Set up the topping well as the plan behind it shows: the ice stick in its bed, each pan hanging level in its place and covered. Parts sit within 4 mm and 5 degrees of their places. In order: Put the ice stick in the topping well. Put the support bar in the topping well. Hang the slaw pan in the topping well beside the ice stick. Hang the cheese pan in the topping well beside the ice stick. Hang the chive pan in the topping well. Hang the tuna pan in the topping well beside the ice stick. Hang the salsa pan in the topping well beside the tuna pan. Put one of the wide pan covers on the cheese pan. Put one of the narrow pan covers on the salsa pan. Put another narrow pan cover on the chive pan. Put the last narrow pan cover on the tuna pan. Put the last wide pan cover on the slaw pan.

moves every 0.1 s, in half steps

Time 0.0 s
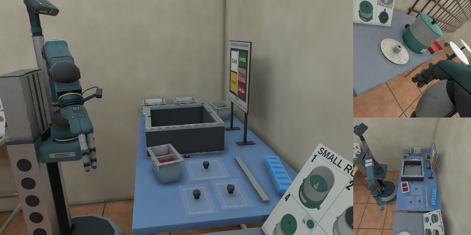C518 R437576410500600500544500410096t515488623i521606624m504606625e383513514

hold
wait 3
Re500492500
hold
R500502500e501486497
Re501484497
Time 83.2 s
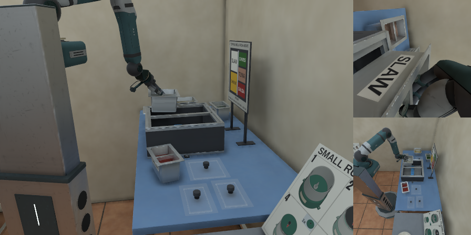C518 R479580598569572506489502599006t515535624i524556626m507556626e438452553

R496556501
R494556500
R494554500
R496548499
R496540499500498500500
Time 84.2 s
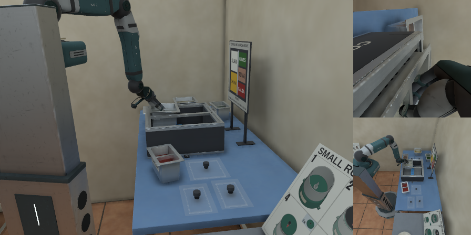C518 R478599599569572506489502599006t515535624i524556626m507556626e440471556

hold
Rt500524490
hold
hold
R501500497
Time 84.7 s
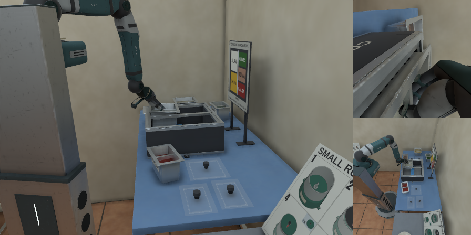C518 R478599599569572506489502599006t516535624i524556626m507556626e440471556

R501506497500500500500
R499508498
R499508498
hold
hold
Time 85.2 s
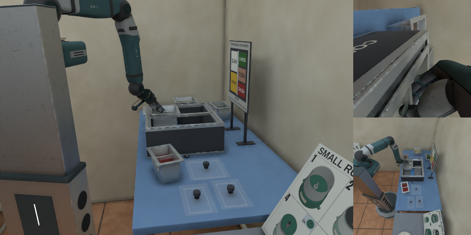C518 R479602599569572506489503599006t516535624i524556626m508556626e440474556

R497494499502500499500
hold
R497494499
R500494500
R506496500499500498500
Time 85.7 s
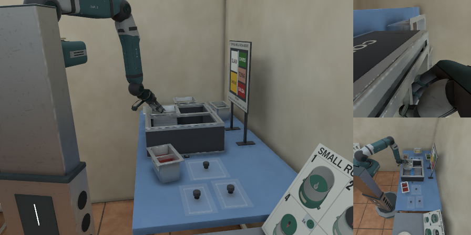C518 R479602599569572506489502599006t516535624i524556626m508556626e440474556

R517500501497500497500
R533498504496500495500
R544496505496500495500
R550492505494500494500
R551492507494500494500
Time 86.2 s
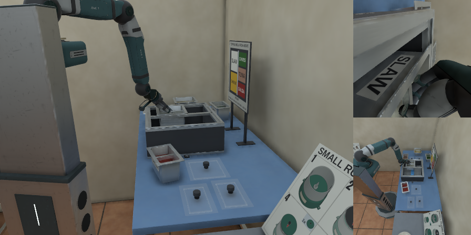C518 R490603600573569503489507599006t516535624i524556626m507556625e443476554

R551492507492500496500
R550494505491500497500
R552492506491500497500
R552492504491500497500
R552492504491500499500
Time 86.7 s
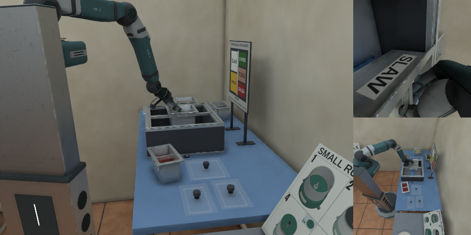C518 R504603602574567497489516598005t516535624i524556626m507556625e447479550

R552494504491500499500
R552494504493500498500
R550494505493500498500
R546494504493500498500
R539498502
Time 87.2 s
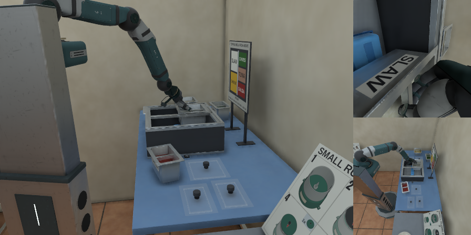C518 R517603603575566493490523597005t517535624i524556626m507555625e450484547

R523498499497500499500
hold
R501494497
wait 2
R499492498
R497492499
R497492497
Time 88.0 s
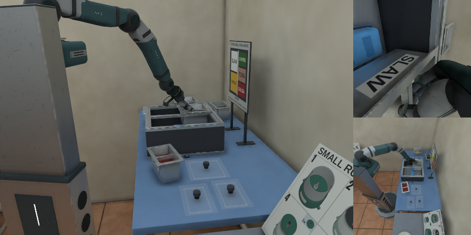C518 R519603604575565492490523597005t517535624i524555626m507555625e450485547

R497494497
Rm498491496
hold
R499492498
R499484498
R499478498
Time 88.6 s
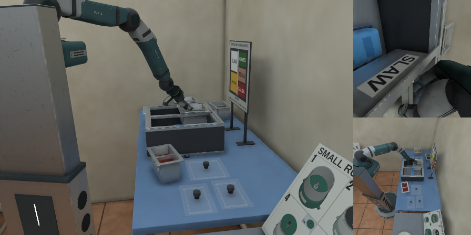C518 R519602603575565492490523597005t517535624i524555626m506555625e450484547

R499484498499498498500t497524490i497486494
R499494496499498496500
R497506497
R499510498
hold
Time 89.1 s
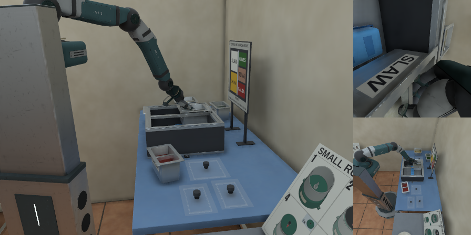C518 R519603603576564493489524597005t517535624i525555626m506555625e450485547

hold
hold
R499500498t498513496i498493498m500495498
Rt500499500i500499500m500499500
Rt500498500i500503500m500502500
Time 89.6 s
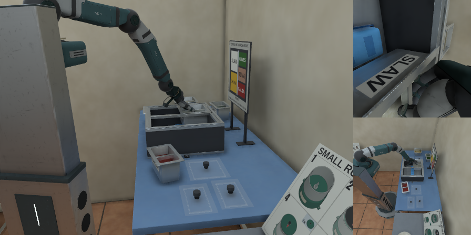C518 R519603603576564493489523597006t517534625i525555626m506555625e450486547

Rt500496500i500505500m500504500
R499500496t499491499i501512499m500512499
Rt498491499i500513499m500512499
Rt498496500i499512499m500508500
Ri498509500
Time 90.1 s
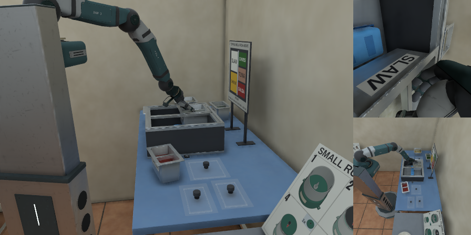C518 R519603603576564493489524597028t516525624i525567624m506568625e450485547

R500490500
R500470500i499504501
R500448500t500499500i500500501m500501500
R500432500i500497501
R500420500
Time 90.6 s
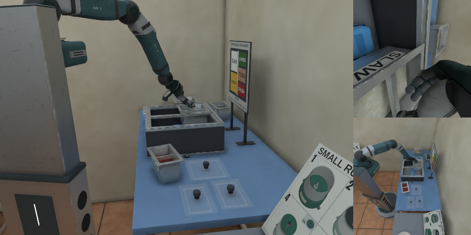C518 R519593603576564493489524597030t515525624i523572625m506569625e450475547

R502414499i500497500
R502420499
R501436497
R501458497
hold
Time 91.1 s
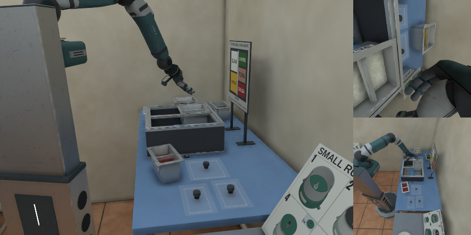C518 R518575603576564493489524597029t515525624i523569626m506569625e449458545

hold
hold
hold
hold
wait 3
B502500500
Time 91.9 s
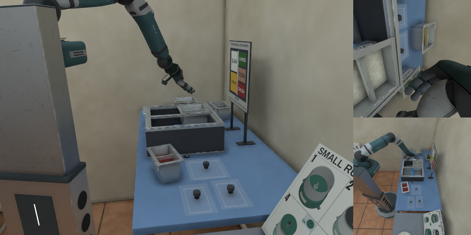C518 R519575603576564493489524597029t515525624i523569626m506569625e449458545

B509500499
B520500498
B530500497
B540500497
R501502504 B548500496
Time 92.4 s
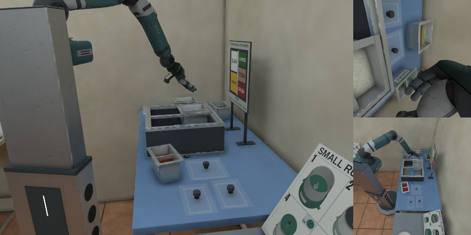C518 R522574616576564492490524597029t515525624i523569626m506569625e451458557

B555500495
B561500494
B566500494
B568499494
B569499493
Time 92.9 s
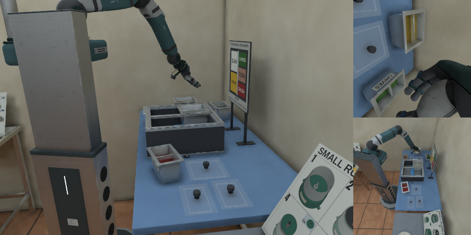C518 R531575647576564491492524597029t515525624i523569626m506569625e459458588

B568500495
B566500496
B563500495
B557500495
R499500498 B550500496
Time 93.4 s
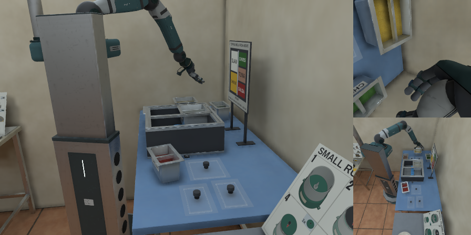C518 R540575677576564489493524597029t515525624i523569626m506569625e467458620

B542500496
B533500497
B522500498
B512500499
hold
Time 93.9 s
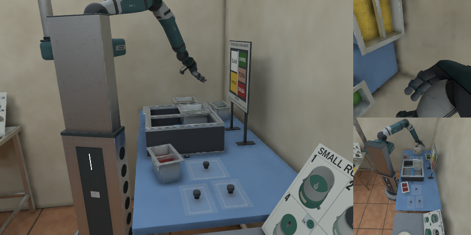C518 R544575689576564489494524597029t515525624i523569626m506569625e471458635

hold
hold
hold
hold
hold
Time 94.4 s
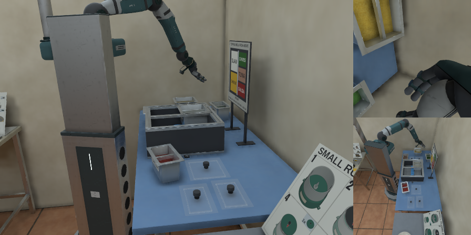C518 R544575688576564489494524597029t515525624i523569626m506569625e471458635

hold
R483500514503500503500
R466500532506500506500
R447498551510502511500
R431498560511502515500
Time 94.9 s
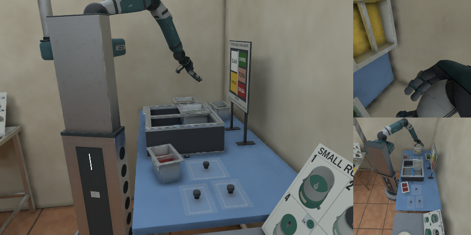C518 R535575696572569492494518598029t515525624i523569626m506569625e468458638

R420500566512502517500
R415504568512502517500
R414518566512502517500
R420538557511502515500
R443570539507502510500
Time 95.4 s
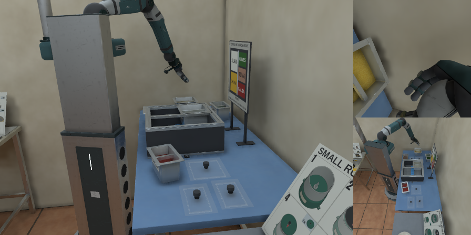C518 R514581712561580498494507600029t515525624i523569626m506569625e459459646

R469594521504500507500
R486602509
R495594504
R496576501
R496554501
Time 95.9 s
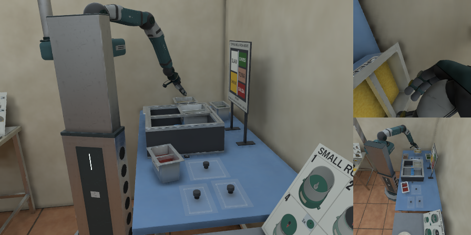C518 R512604714559581499494506600029t515525624i523569626m506569625e458482649

R498530501
hold
hold
hold
R500514500
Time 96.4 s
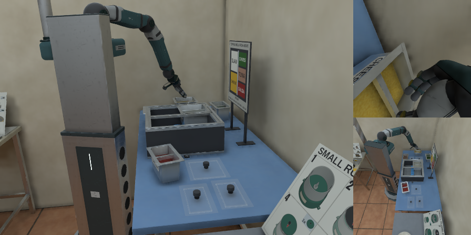C518 R512607714559581499494506600029t515525624i523569626m506569625e458486649

R500528500
R500536500
R500538500
R498536501
R498530501
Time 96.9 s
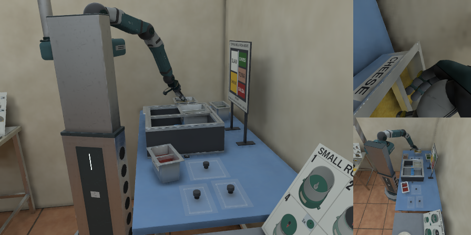C518 R512616714559581499494506600029t515525624i523569626m506569625e457495647

R500518500
hold
hold
Rt500505500i500495500m500495500
hold
Rt500505500i500495500m500495500
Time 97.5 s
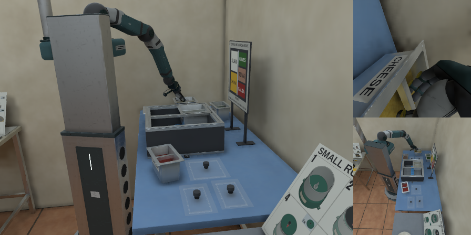C518 R512618714559581499494506600023t515528624i523566626m506566625e457498647

Rt500505500i500495500m500495500
Rt500504500i500495500m500495500
Rt500504500i500495500m500495500
Rt500505500i500494500m500495500
Rt500505500i500494500m500495500
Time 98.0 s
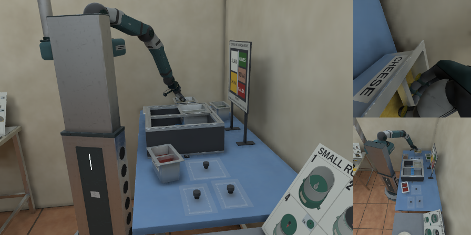C518 R512618714559581499494506600010t516534625i523559626m506559626e457498647

Rt500503500i500494500m500500499
Rt500509497i499496498m500495497
R499502498t501519493i498492496m500491495
Rt503526488i497488494m499487494
hold
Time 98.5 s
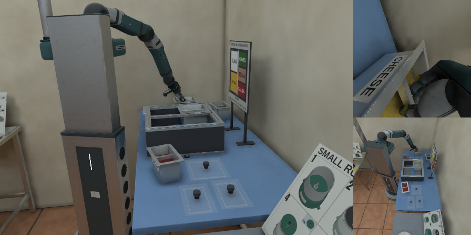C518 R512618714559581499494506600006t515537624i523557625m506558625e457498647

Ri498487494m499487494
Rt503524490i498487495
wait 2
R500480500
R500460500
R501444504
